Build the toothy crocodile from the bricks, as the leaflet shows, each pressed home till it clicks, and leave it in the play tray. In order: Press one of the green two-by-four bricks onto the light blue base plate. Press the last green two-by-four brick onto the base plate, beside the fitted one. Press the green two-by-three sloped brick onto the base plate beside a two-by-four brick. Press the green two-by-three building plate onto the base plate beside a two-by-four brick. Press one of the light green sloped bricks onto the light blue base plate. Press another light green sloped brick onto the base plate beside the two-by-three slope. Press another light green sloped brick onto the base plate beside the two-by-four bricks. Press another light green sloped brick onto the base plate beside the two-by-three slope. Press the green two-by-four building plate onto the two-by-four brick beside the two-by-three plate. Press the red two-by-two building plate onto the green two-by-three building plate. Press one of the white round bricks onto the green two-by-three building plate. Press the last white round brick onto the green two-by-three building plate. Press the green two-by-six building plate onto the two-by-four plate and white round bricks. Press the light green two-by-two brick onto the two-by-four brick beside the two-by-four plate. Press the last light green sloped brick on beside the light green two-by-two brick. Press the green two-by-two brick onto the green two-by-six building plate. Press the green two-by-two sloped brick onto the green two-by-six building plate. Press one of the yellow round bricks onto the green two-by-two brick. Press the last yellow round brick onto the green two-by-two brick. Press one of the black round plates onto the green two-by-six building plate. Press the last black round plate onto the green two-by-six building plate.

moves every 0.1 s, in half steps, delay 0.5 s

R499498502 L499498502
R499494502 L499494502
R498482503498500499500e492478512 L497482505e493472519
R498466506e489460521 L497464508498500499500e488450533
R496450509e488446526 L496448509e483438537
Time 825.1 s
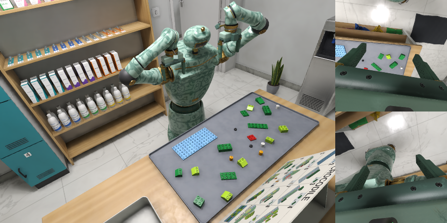C539 R494623485500600500410500456110e434605465 L573610505500600500590500544110e627587543

R497444505e490442527 L498442506e479438532
R500448500e491444525 L500446500e481442526
R500452500e493448522 L500452500e484448521
R500454500e493452519 L500456500e485452519
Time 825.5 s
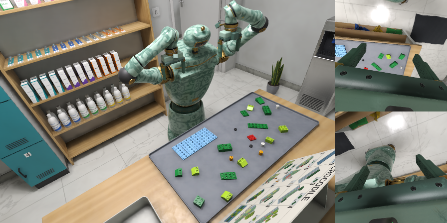C539 R494620485501600500410501456110e434603466 L573607505500600500590500544110e626584544

R500460500e494456517 L500460500e489456517
R500462500e495456516 L500462500e489456514
R501460498e495454516 L501460498e489454514
R501464498500500500500e494456513 L502466497e490456512
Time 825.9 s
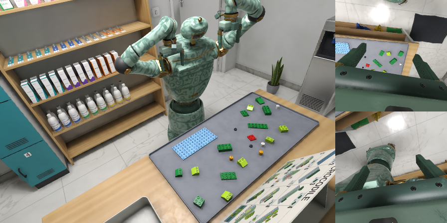C539 R493609486501600500410501456110e431591471 L572595506501600499590500544110e622571551

R500478496e495468508 L502480497500500500500e496468507
R500494496e498486503 L502494497502500501500e499488502
hold
hold
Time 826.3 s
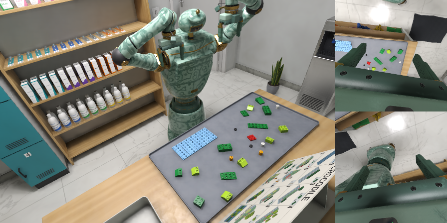C539 R493600486501600500410501456110e430581475 L572587506501600500590500544110e619561555

R501496503500500500500
hold
L499498502 B500499500
B502496501
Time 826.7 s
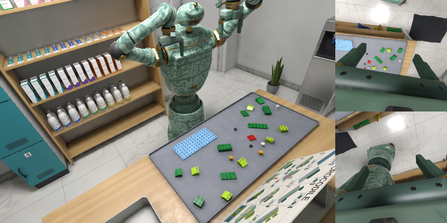C539 R494597485501600500410500456110e429575477 L573584505500600500590500544110e618555556

B504492502
B507486504
B510481505
B513476507
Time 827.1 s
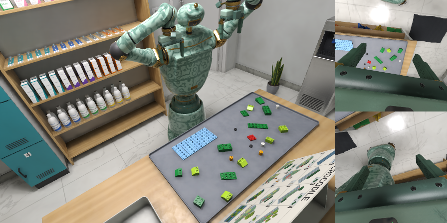C539 R494596485500600500410500456110e429575477 L573583505500600500590500544110e618555556

B515471508
B517467509
B519463509
B521459510
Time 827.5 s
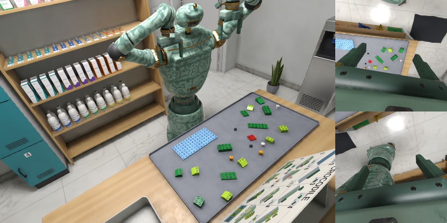C539 R492596481500600500411500455110e428575474 L571583502500600500590500544110e616555554

B523456512
B524454513
B525451513
B527449513
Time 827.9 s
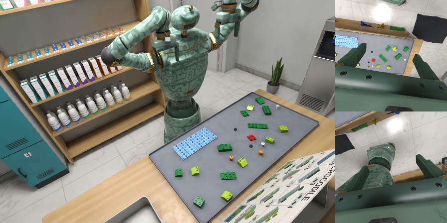C539 R486596469500600500412500453110e423575461 L564583492500600500589500547110e609555546

B528448514
B528448514
B527447514
B527447514
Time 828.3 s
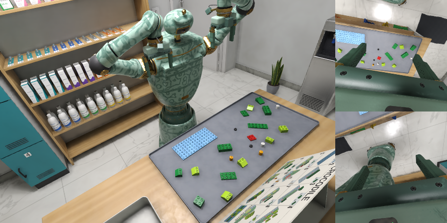C539 R478596451500600500414500450110e415575442 L555583477500600500587500550110e598555532

B527448514
B527450514
B525452513
B524454512
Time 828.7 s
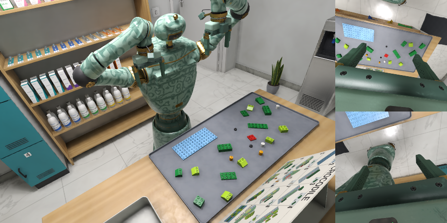C539 R469597429500600500416500446110e406575418 L545583458500600500585500553110e586555516

R498498503 B522456511
B521459511
B519463510
B517468509
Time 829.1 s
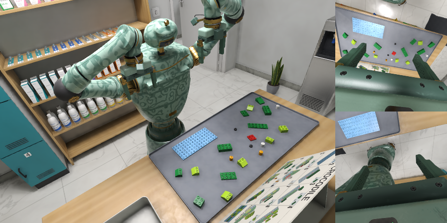C539 R461597408500600500418501443110e399575394 L536583440500600500582500557110e574555499

B514472507
B512477506
B510481505
B507487504
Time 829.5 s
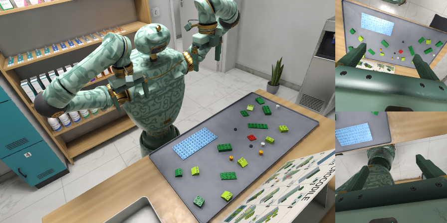C539 R454596390501600500420501440110e393575373 L528583424500600500581500559110e565555484

B504492502
hold
hold
hold
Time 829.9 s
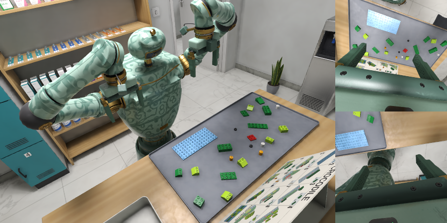C539 R451596379501600500421501439110e390575359 L524583414500600500579500561110e559555475

hold
hold
hold
hold
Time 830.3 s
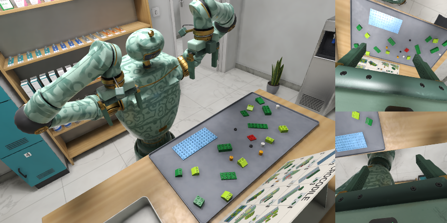C539 R450596376500600500421501438110e389575355 L523583412500600500579500561110e557555471

R498498489500516500500 L500524500500492500460
R493498474500534500500 L503552499500484500460
R490500460500554500500 L509582494500476500460
R488498449500568500500 L514598490500472500460
R487498446500574500500 L519608486500468500462
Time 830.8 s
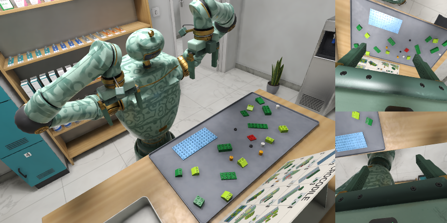C539 R450596376500600500421500438110e389575355 L523583412500600500579500561110e557555471

R485498445497574501500 L524608482500466500500
R485498445497574501500 L527606480500466500500
R485498445499574502500 L530604479500468500500
R486498444499574502500 L531602477500468500500
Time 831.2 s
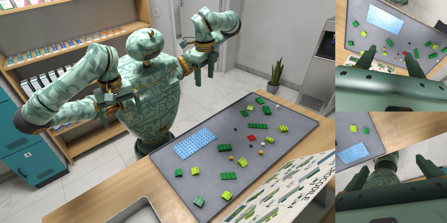C539 R449596370500600501407501463110e387576355 L525596411500600500570500571054e562560470

R488498445497574501500 L532602476500468500500
R487500446497574501500 L532602476498468499500
R485500445498574499500 L532602476498468499500
R486500448498570499500 L534604477500466500500
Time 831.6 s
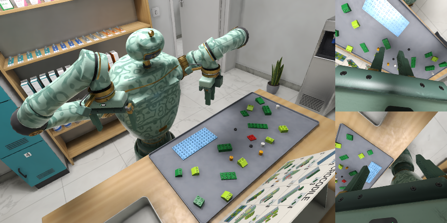C539 R446596358501600500402500518110e383577356 L530619407500600501551499586030e571573466

R488500452499564502500e500494504 L534602477500466500500
R492502464499550502500e500492504 L530600479498470499500
R494502477497534501500 L522592484498472499500
R495500490498516499500 L514570490497478501500
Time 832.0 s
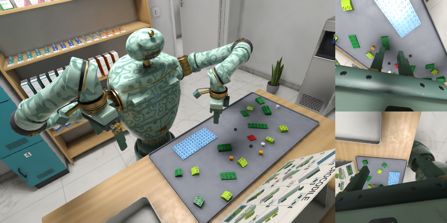C539 R443596346500600500426500567110e382578357 L537641402500600501530499595030e576586463

L508548495498486499500
R499500502500500500500 L504524498498492499500
hold
hold
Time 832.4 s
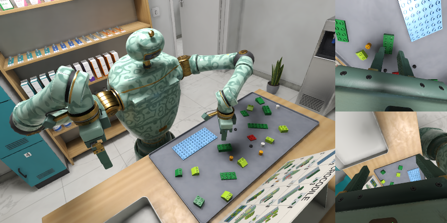C539 R441596336500600500460500592110e382577357 L544663397500600501507499600030e579599460

hold
hold
hold
R501498503
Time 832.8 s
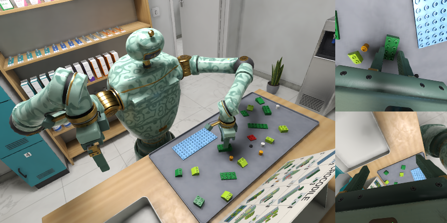C539 R441596335500600500464500593110e381578357 L545672395500600500497500600030e579606459

R501496503 L499496502
hold
R499498502
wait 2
L503506499
L504514498500502500500
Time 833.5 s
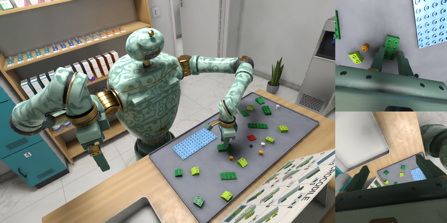C539 R441596336500600500464500593110e381577357 L545672395500600500497500600030e579606459

L503520499
L500518500
L499514502
hold
L500502500
L500500500500500500470
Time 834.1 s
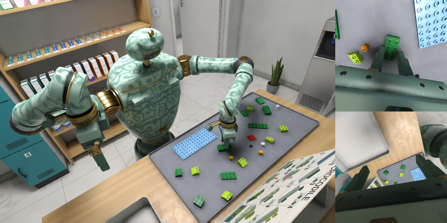C539 R441596336500600500464500593110e381577357 L546673395500600500497500600030e579607459

hold
hold
hold
hold
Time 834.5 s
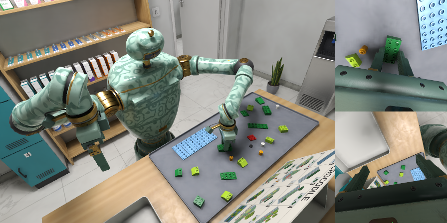C539 R441596336500600500464500593110e381577357 L546676395500600500498500600030e579609459

hold
L499478502
L493460503500498500500
L469460508500488500500
L441472514500476500500
L419484519500468500500
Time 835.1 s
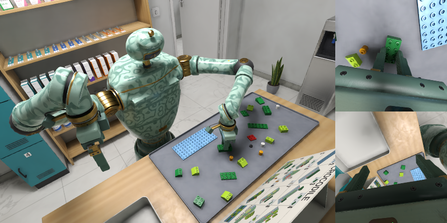C539 R441596336500600500464500593110e381577357 L546676395500600500498500600025e579609459

L406492520500464500500
L402498523502464501500
L403500521502464501500
L408504521502464501500e471526453
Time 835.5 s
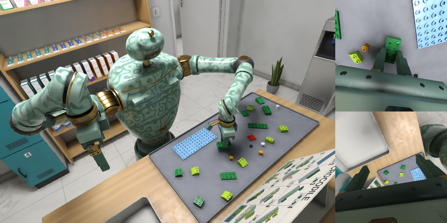C539 R441596336500600500464500593110e381577357 L543671396500600500494500600025e579605459

L415506521500466500500
L435510515500474500500
L459510509500484500500
L480508506499492502500
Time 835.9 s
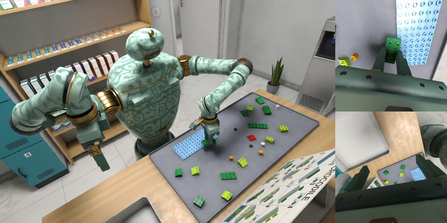C539 R441596336500600500464500593110e381577357 L525668400500600500470500595025e575606452

hold
hold
hold
hold
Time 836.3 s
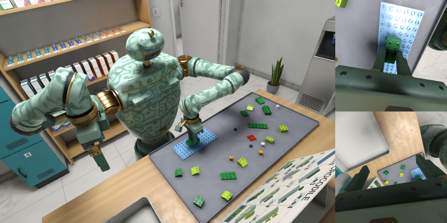C539 R441596336500600500464500593110e382577357 L507670404501600500448500586025e569611443

hold
hold
L500506500
L498514499
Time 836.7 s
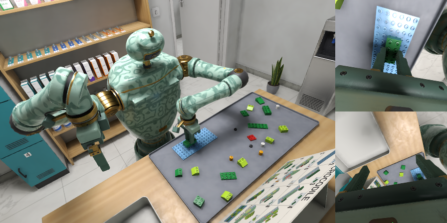C539 R441596336500600500464500593110e382577357 L505671405500600500445500584025e568612442

L498514499
L500508500
L502504501
L499506502
L499512502
L499518502
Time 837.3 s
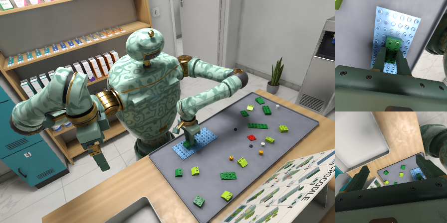C539 R441596336500600500464500593110e381577357 L505673404500600500446500584025e568613441

L499524502500500500500
L499528502
L499526502
L499524502
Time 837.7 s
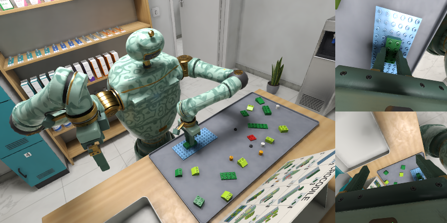C539 R441596336500600500464500593110e381577357 L505674404500600500446500584025e568614441

L499512502
L499500502
L499498502
hold
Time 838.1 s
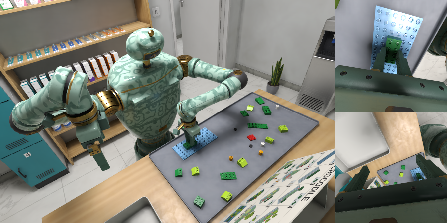C539 R441596336500600500464500593110e382577357 L505675404500600499445501584025e568614441

hold
hold
L500498500500500500510
hold
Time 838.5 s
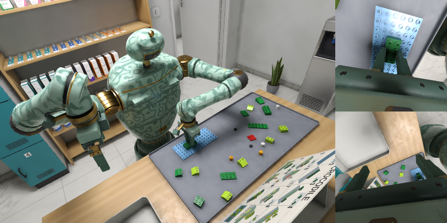C539 R441596336500600500464500593110e382578357 L505675404500600499445501584025e568614441

hold
hold
L499496502
L499478502
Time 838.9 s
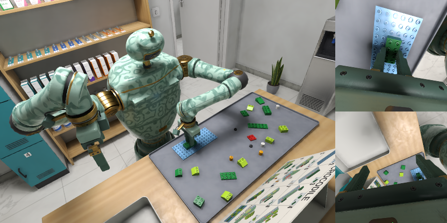C539 R441596336500600500464500593110e381577357 L505675404500600500446500584025e568614441

L505460503
L533464512500492500500
L565478521500486500500
L589488529500482500500
L599492535500480500500
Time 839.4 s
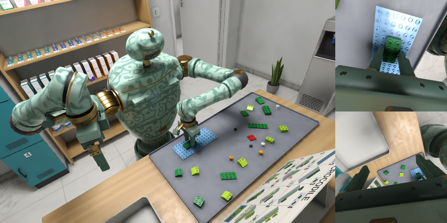C539 R441596336500600500464500593110e381577357 L505674404500600500445500584035e568614441

L599496538501478498500
L601498539501478498496
L601498539500478500500
L601498539500478500500
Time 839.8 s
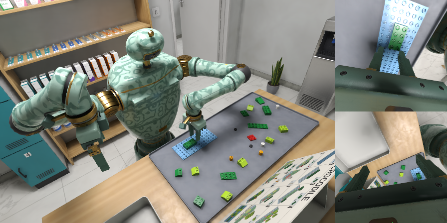C539 R441596336500600500464500593110e381577357 L514668407500600499440501580035e573610447

L600498541501478498500
L599500542501478498500
L598500544501478498500
L598500544501480498500
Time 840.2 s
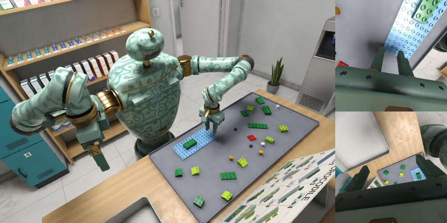C539 R441596336500600500464500593110e381577357 L535667415500600499428501570031e583609467

L598500544500480500500
L598502547500478500500
L597504548501478498500
L596504550501478498500
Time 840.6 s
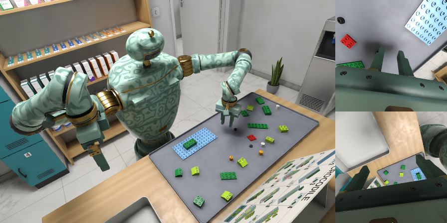C539 R441596336500600500464500593110e381577357 L557667423500600499418500557031e587608488

L596502550501478498500
L595504552501478498500
L592506552501478498500
L591508554500480500500
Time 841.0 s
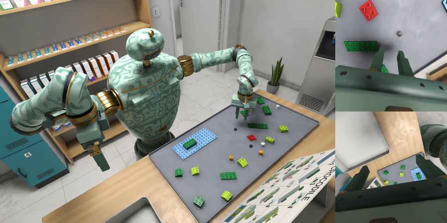C539 R441596336500600500464500593110e381577357 L578667433500600499410500544031e587609504

L588510552500480500500
L580512549501480498500
L560514536501486498500
L537514524501490498500
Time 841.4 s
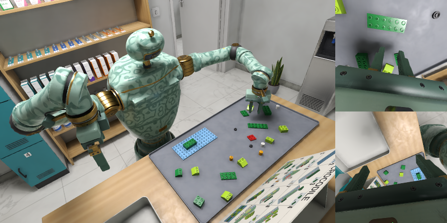C539 R441596336500600500464500593110e381577357 L598668443500600500404500529031e585610514

L517508511
L505502503
hold
hold
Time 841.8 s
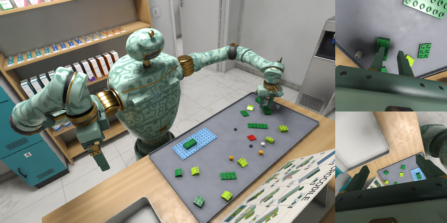C539 R441596336500600500464500593110e381577357 L616670454499600500401499514031e583612519

hold
L501504498
L504510498
L503516499
L500518500
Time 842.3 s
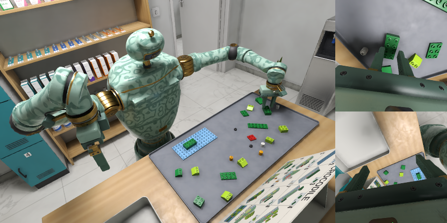C539 R441596336500600500464500593110e381577357 L620672456500600500401500512031e583612519

L499514502
hold
L499502502
L498500499500502500469
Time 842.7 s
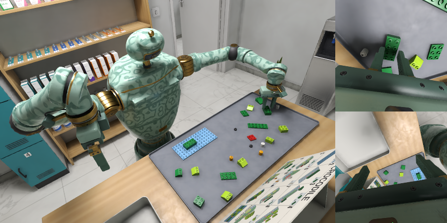C539 R441596336500600500464500593110e381577357 L620674455500600500401500512031e583612519

hold
hold
hold
hold
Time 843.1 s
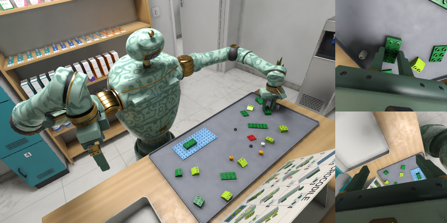C539 R441596336500600500464500593110e381577357 L620676456500600500401500512031e583613518

hold
L499478502
L494458498
L473454483500508500500
L446464465500516500500
L423474450500522500500
L409482446500524500500e506488480
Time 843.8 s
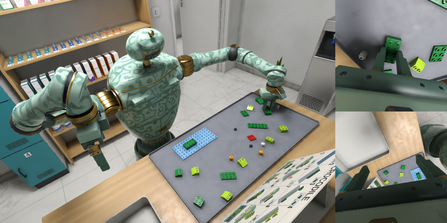C539 R441596336500600500464500593110e381577357 L620676455500600500401500512025e583613518

L403486447499526502500
L400490448499526502500
L399494449501524503500
L399494449501524503500
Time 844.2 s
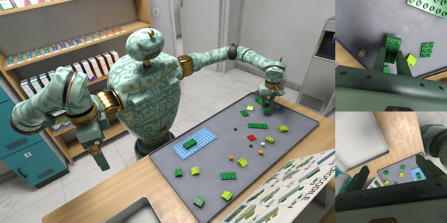C539 R441596336500600500464500593110e381577357 L615668452500600500402500518025e583611518

L397494453499526502500
L396496454500526500500
L397496457500526500500
L396498459499526502500e505494429
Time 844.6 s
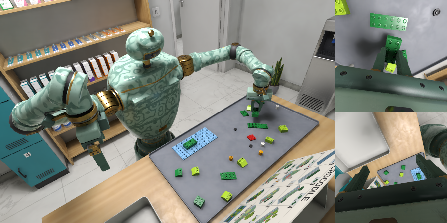C539 R441596336500600500464500593110e381577357 L595665441501600500407501536025e585609513

L393498462499526502500e501492425
L395498463499524502500
L394498465499524502500
L392502468499526502500
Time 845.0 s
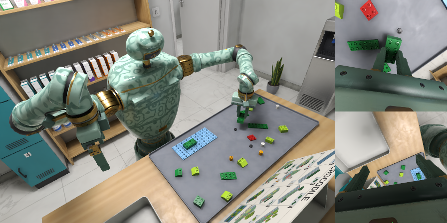C539 R441596336500600500464500593110e381577357 L573664431501600500415500552025e587609502

L391504470499526502500
L395504471501524503500
L411506476499520502500
L433510483499516502500
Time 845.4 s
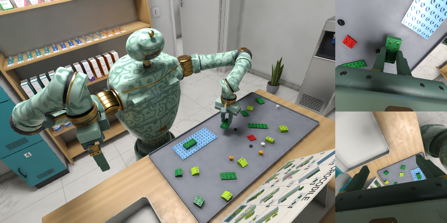C539 R441596336500600500464500593110e382577357 L551664422501600500426500567025e587607486

L462514492
L487516499
L497522501500500500500
L500526500
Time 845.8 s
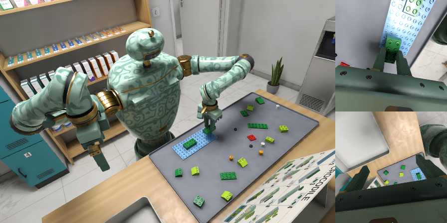C539 R441596336500600500464500593110e381577357 L529665416500600500439500579025e582608466

L500518500
hold
hold
L500500500
